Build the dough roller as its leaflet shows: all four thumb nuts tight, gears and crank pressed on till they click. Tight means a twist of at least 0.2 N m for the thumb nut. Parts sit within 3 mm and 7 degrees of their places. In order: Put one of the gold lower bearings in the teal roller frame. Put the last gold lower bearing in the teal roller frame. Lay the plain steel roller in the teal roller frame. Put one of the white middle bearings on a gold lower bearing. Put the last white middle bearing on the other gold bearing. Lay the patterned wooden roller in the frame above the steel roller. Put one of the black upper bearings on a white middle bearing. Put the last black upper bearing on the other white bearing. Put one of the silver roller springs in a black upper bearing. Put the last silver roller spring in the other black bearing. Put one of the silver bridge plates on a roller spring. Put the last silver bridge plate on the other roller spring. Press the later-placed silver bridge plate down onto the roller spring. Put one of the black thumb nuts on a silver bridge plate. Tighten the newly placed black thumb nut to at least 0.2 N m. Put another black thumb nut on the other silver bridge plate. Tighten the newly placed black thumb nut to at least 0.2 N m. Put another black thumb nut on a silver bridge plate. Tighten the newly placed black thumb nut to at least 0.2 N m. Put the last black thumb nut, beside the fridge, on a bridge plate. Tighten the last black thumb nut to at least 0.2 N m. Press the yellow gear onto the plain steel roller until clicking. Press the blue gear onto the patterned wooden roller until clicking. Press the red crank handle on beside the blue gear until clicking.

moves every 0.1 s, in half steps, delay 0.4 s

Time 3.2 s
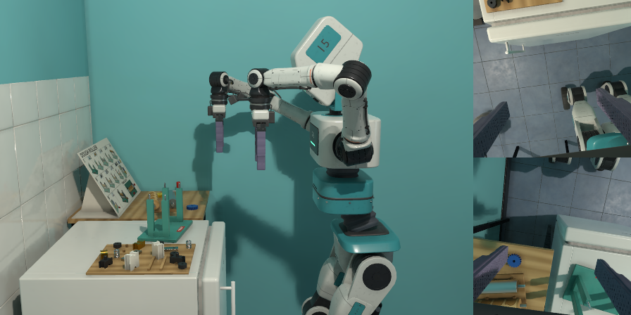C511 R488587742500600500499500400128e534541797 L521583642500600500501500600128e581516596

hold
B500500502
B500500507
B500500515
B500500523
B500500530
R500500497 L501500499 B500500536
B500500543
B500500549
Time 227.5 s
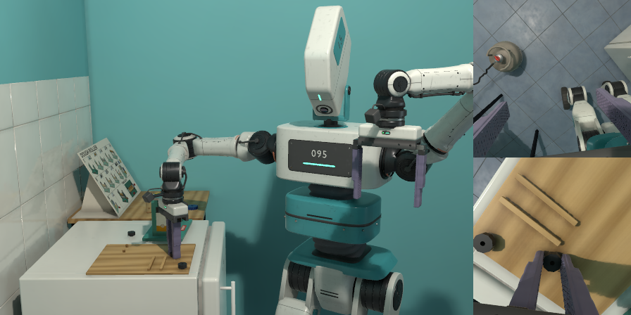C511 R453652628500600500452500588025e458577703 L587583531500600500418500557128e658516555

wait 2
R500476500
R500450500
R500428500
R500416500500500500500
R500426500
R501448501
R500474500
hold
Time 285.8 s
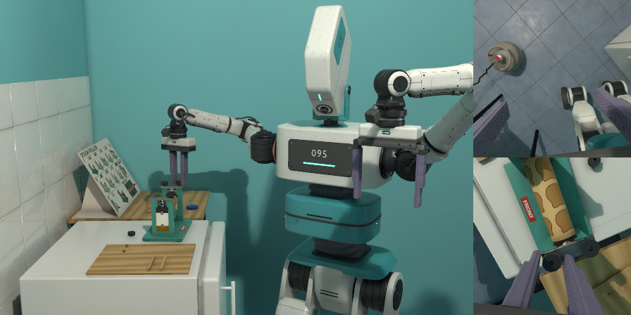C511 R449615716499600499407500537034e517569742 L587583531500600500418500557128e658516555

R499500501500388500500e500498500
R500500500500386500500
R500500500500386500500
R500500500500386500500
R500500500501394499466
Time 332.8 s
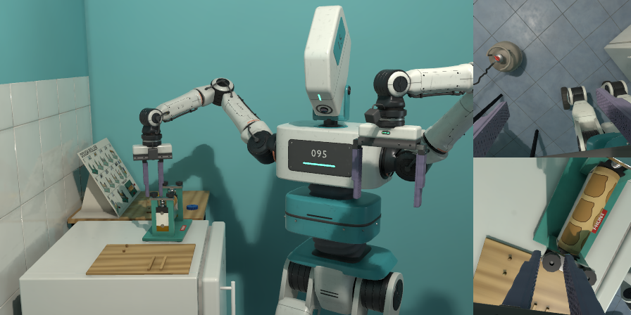C511 R432615675500600499595500531034e490531720 L587583531500600500418500557128e658516555

R500500500500392500500
R500500500500390500500
R500500500500390500500
R500500500500392500500
R500500497500392500500
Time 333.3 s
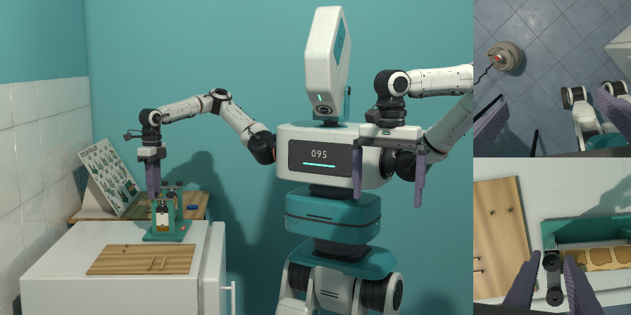C511 R432615675500600500511500599034e488541725 L587583531500600500418500557128e658516555

R500500500500390500500e493526507
R500500500500390500500
R500500500500392500500
R500500500501392499500
R500500500501392499500
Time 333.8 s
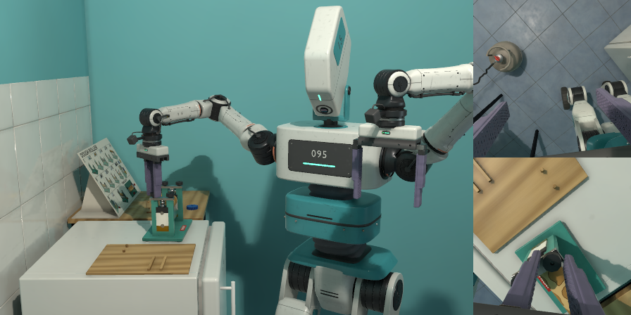C511 R432615675500600500426500567034e487546726 L587583531500600500418500557128e658516555

R500502500500392500500
R500500500500390500500e496520504
R500500500500390500500
R500500500500392500500
R501500501500400500466
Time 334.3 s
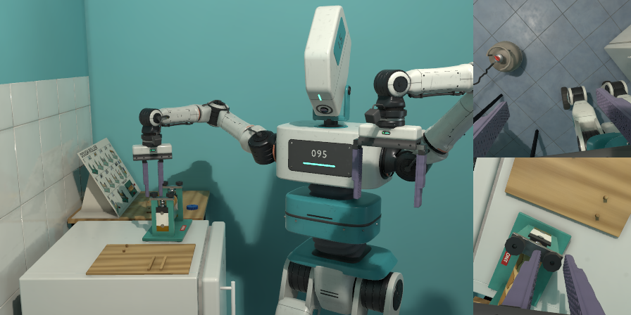C511 R432615675500600500408500460034e485552728 L587583531500600500418500557128e658516555

R500500500500436500500
hold
hold
hold
hold
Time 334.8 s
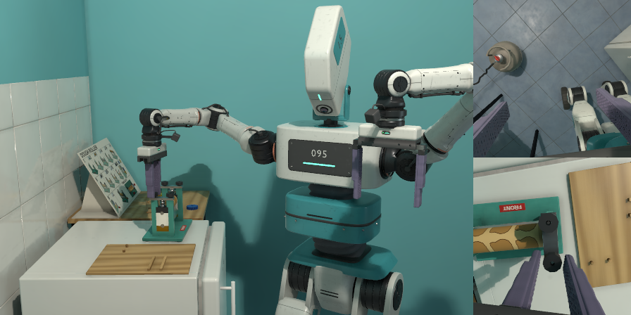C511 R432615675500600499482499402034e485555729 L587583531500600500418500557128e658516555

R500500500501546501500e499500499
R500500500500592500500
R499500501500606500500
R499500501500606500500
R499500501500608500500
R499500501500608500500e500492497
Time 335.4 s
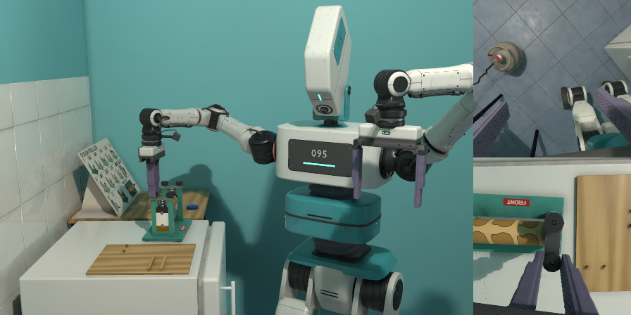C511 R432615675499600500462499407025e485554728 L587583531500600500418500557128e658516555

R499500501500606500500
R499500501500606500500
R499500501500608500500
R499500501500608500500
R499500501501608501500
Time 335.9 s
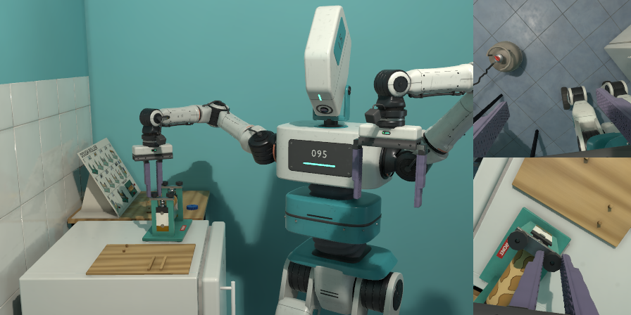C511 R432615675499600500401499484025e485551728 L587583531500600500418500557128e658516555

R499500501501608501500e504484496
R499500501501608501500
R499500501501606501500
R499500501501606501500
R500500500501608501500
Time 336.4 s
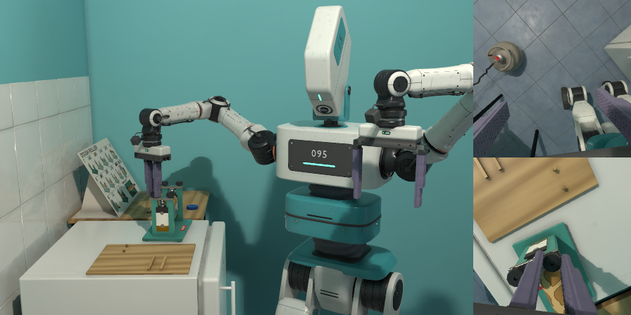C511 R432615675500600501435500576025e486545726 L587583531500600500418500557128e658516555

R500500500501608501500
R500500500501606501500e505476490
R500500500501606501500
R500500500501608501500
R500500500501608501500
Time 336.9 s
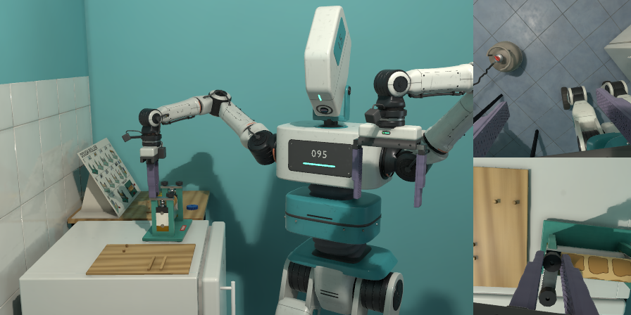C511 R432615675500600500532499595025e488538723 L587583531500600500418500557128e658516555

R500500500501600501515
R500500500500562500509
hold
R500500503501502501500
hold
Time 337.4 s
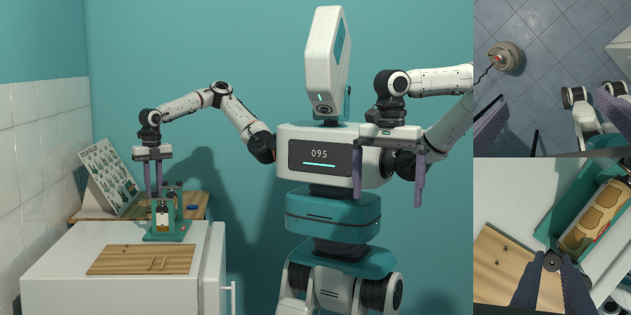C511 R432615675501600500598499522025e489530719 L587583531500600500418500557128e658516555

hold
hold
hold
R500500500500464500500e495518510
R500500500500430500500
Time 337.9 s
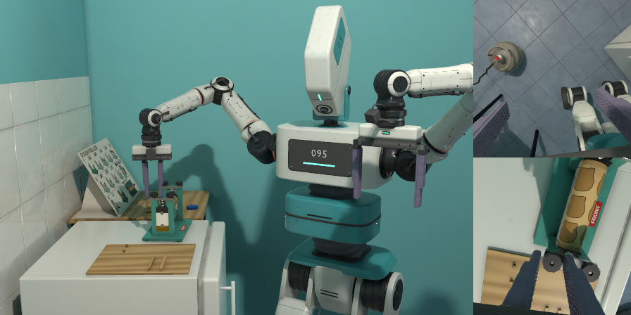C511 R432616675500600500600500504034e490529718 L587583531500600500418500557128e658516555

R499500499500420500500
R500500500501424499466
R500500500500454500500
R499500499500484500500
R500500500500498500500
hold
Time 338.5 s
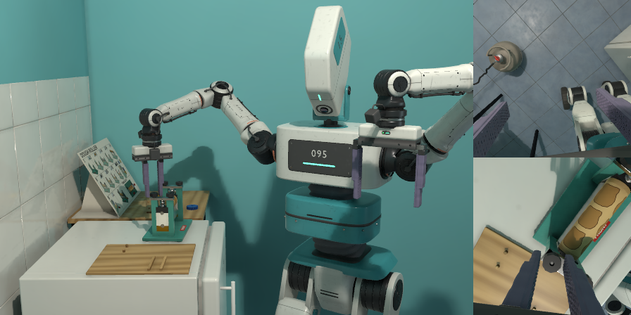C511 R432615675500600501586500551034e489534721 L587583531500600500418500557128e658516555

hold
hold
hold
R500500500500546500500
R500500500500592500500e505478487
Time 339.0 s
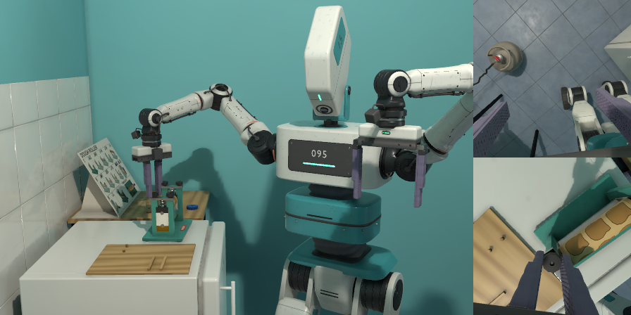C511 R432615675500600501578499562025e489535722 L587583531500600500418500557128e658516555

R500500500500598500500
R499500499500588500500
R499500499500576500500
R499500499500564500500
R499500499500550500500
R499500499500540500500
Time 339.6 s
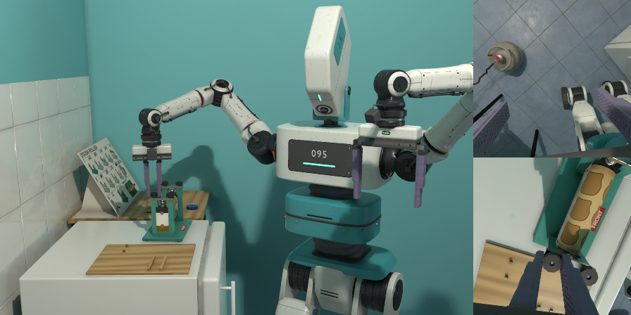C511 R432615675501600500600499499025e490529718 L587583531500600500418500557128e658516555

R499500499500524500500
hold
hold
R499500499500502500514
R499500499500502500509
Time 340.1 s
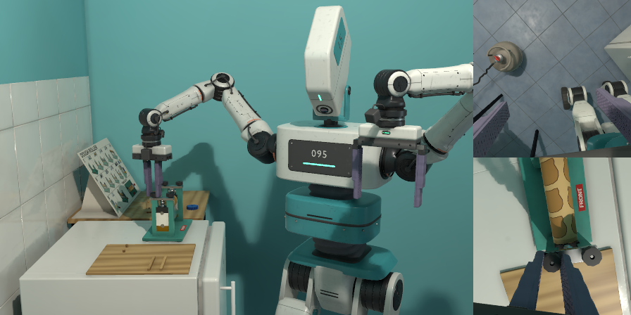C511 R432615675501600500591499459025e490525715 L587583531500600500418500557128e658516555

hold
hold
hold
hold
hold
hold
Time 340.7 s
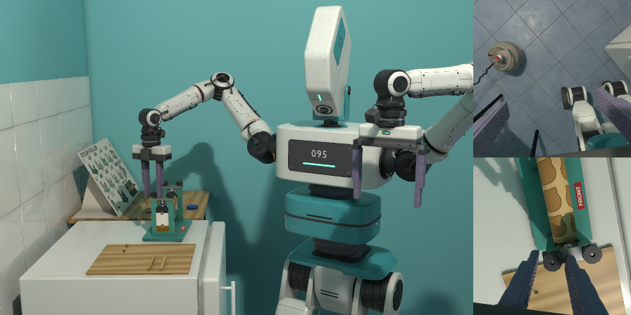C511 R432615675501600500590499457039e490525715 L587583531500600500418500557128e658516555

R500472500
R500440503e517490503
R500412511501498501500e525488504
R499402525504494502500e521500514
R495428565513486502500e514526533
R490470604520478504524e517530536
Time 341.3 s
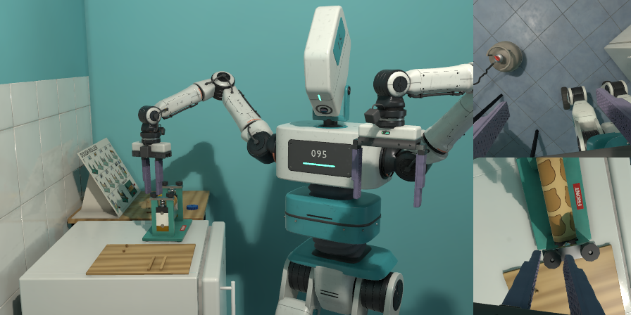C511 R432611675501600500590499457034e491524715 L587583531500600500418500557128e658516555

R490508621523474504500e521538540
R490530621525472504500e523538539
R490540621525472504500e525536536
R488540623524472505500e528540536
R487540621524472505500e533532530
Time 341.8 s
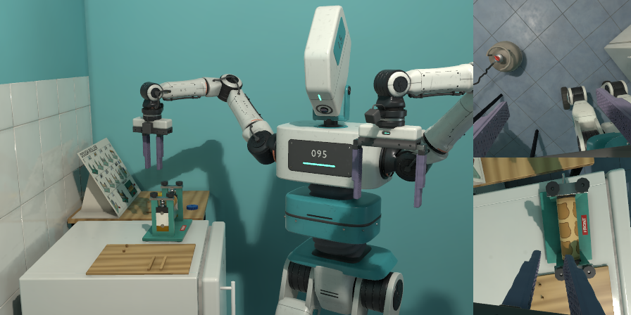C511 R430594692497599510595506469034e497527721 L587583531500600500418500557128e658516555

R487542621527472505500e535518520
R487540621527472505500e535514517
R487538621525472507500
R487538621524472505500
R487538618524472505500
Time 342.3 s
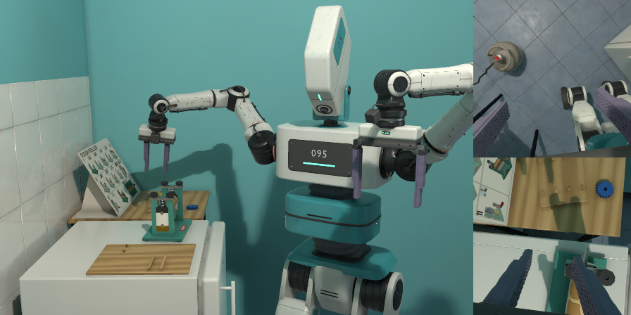C511 R427606729486594531599514500058e507538732 L587583531500600500418500557128e658516555

R487538618525472507500
R485538620525472507500
R485538620524472505500
R486538617524472505500
R486538617525472507500
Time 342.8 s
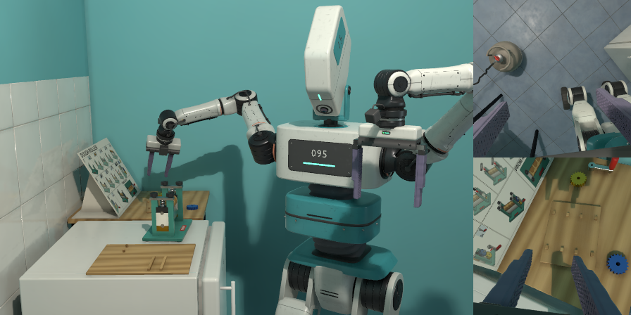C511 R423616762472584546594516529058e515543736 L587583531500600500418500557128e658516555

R486538617525472507500
R487538616525472507500
R486536611524472505500
R486532594521474505500
R488526582520480504500
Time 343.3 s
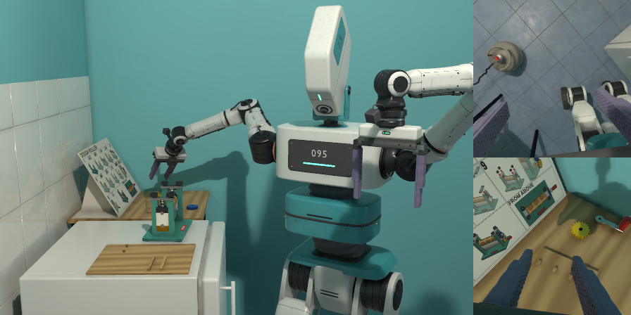C511 R419627794455571553583511555058e518553740 L587583531500600500418500557128e658516555

R490524572517482503500
R492532553513486502500
R495538532507492502500
R495528515504496502500
R497512506
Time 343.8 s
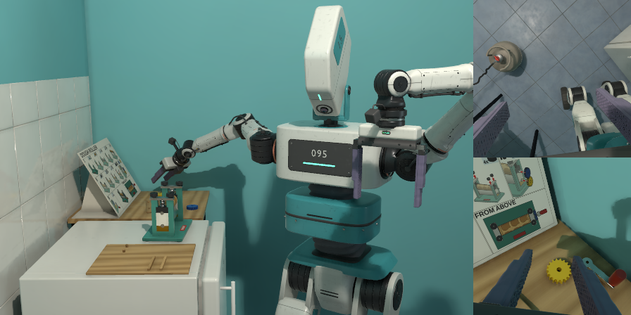C511 R416635819441560554569503573058e513568741 L587583531500600500418500557128e658516555

hold
hold
hold
R499522499501504499500
R496544498501508499500
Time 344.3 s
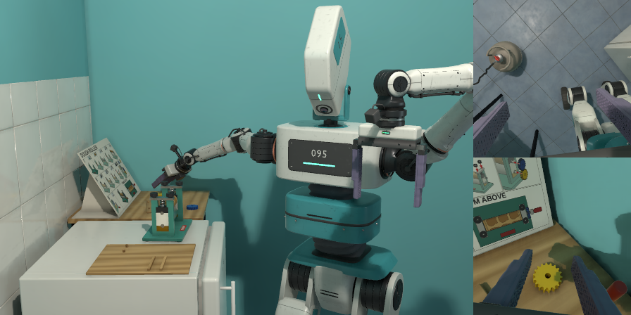C511 R415641824438557554566501575058e511578741 L587583531500600500418500557128e658516555

R494550500
R499546501
R500526500
R501508499
hold
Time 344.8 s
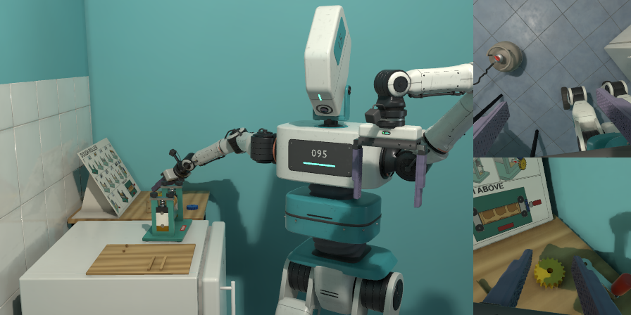C511 R414649823440557556568500573058e506580740 L587583531500600500418500557128e658516555

R501500501500500500460
R500500500500500500460
R500500500500500500460
R500500500500500500460
R500500500500500500490
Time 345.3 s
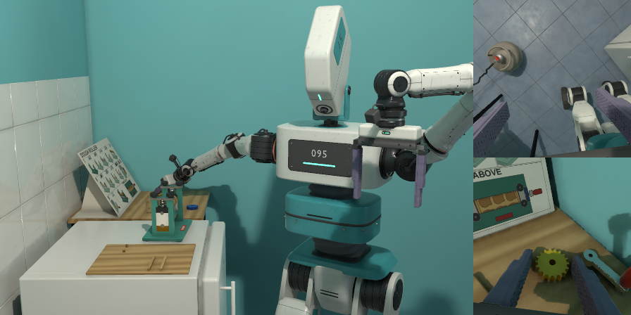C511 R414652823440557556568500573058e506583739 L587583531500600500418500557128e658516555

R500500500500500500490
R500500500500500500490
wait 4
R501468499499502499500
R505440490493504498500
R519440453473512492500
R534454416454520483500
R543474387440526476500e523430498
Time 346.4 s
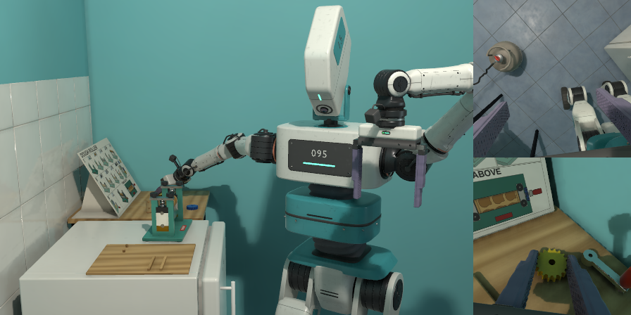C511 R414652824440557556568500573042e506583739 L587583531500600500418500557128e658516555

R548494366430532475500e510456496
R549504359426534473500
R551502355423532473500
R550498353423532473500
R548494355423532473500
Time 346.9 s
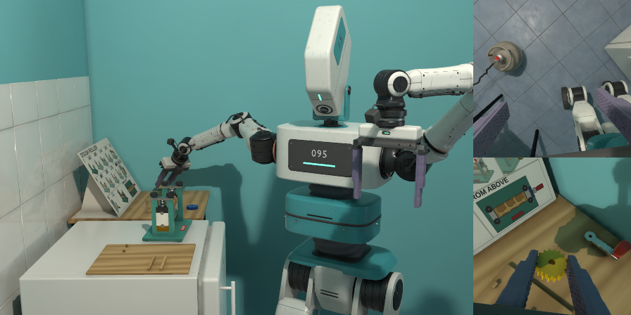C511 R423639804459582540582514556042e512560740 L587583531500600500418500557128e658516555

R547492353422532472500
R545492355425532472500e501538504
R535500358437528476500e514536509
R524510366451522483500e529530508
R511520391469512490500e522520507
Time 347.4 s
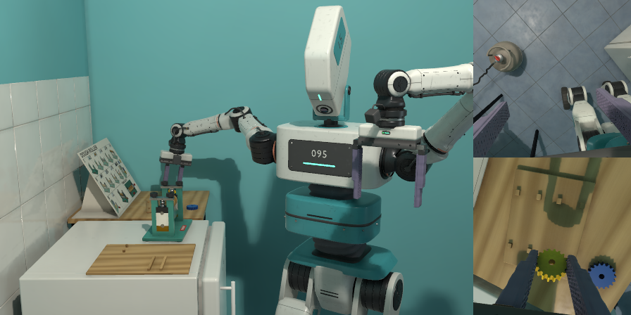C511 R435638769485598489597517519042e509558740 L587583531500600500418500557128e658516555

R501524425486504497500e517514503
R496516457e507508502
R498506483
hold
hold
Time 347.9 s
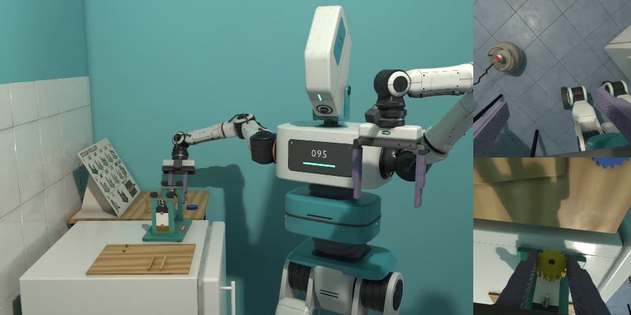C511 R444641732495583444600500492042e514565742 L587583531500600500418500557128e658516555

hold
R499500499
R499500493
R499498490499500499500
R499498490
R499500490
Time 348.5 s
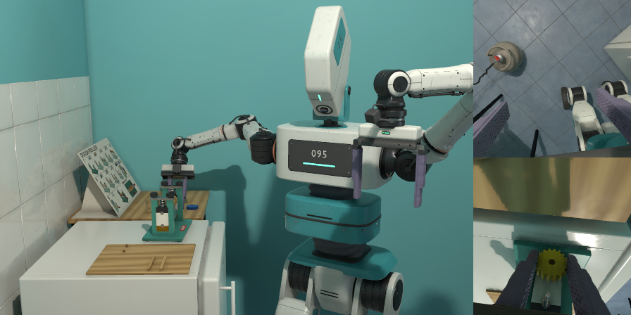C511 R443642728495582443600500491042e515566742 L587583531500600500418500557128e658516555

R500500489
R499500487499500501500
R498498486
R499498487
R499498487
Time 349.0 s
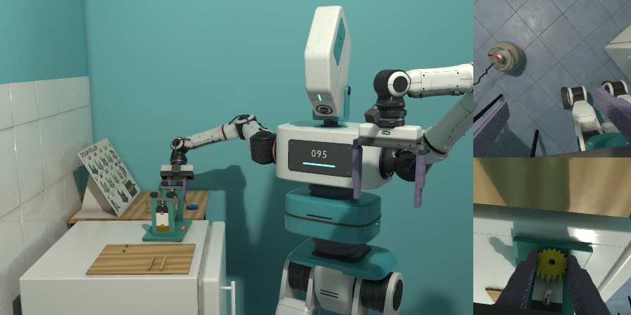C511 R443642725495582443600500491042e515565742 L587583531500600500418500557128e658516555

R498498489
R499498490
R499498490
hold
hold
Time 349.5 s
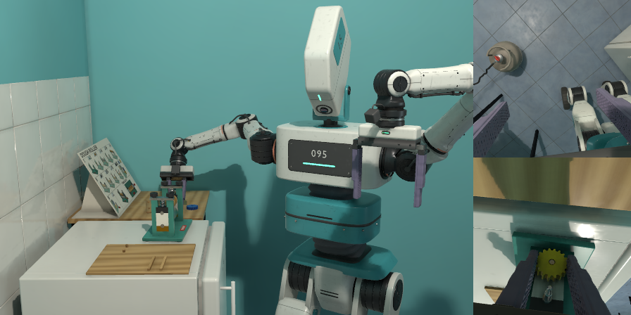C511 R443642722495582443600500491042e516565742 L587583531500600500418500557128e658516555

R499498496
R499498499
R499498501
R500498503
R501498504
hold
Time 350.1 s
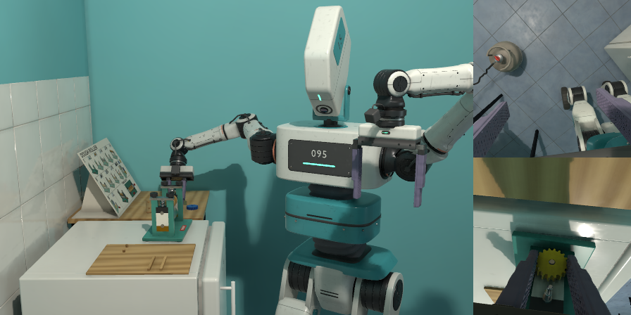C511 R443642722495582443600500492042e516564742 L587583531500600500418500557128e658516555

hold
hold
hold
R501498501500500500514
R501496501500500500513
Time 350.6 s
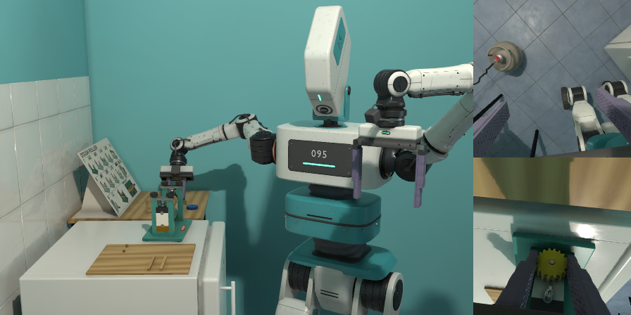C511 R443642723495582443600500491042e515565742 L587583531500600500418500557128e658516555

hold
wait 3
R503502524504502499500
R508502553512506495509
R515500576533516486500
R522498589556526475500e496422484
